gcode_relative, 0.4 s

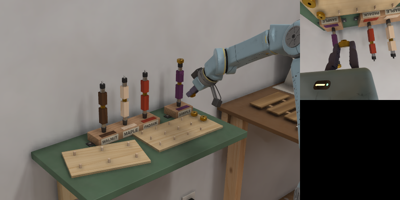R 692 -206 1022, 65 9 -75, -15 99 0, 25. Base. Camera -317 831 1598, 70 -60 -39, -64 -77 1

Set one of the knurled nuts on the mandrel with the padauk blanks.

G91 G1 X42.4 Y60.2 Z57.3 A-0.1 B0.3 C7.5 S15.9
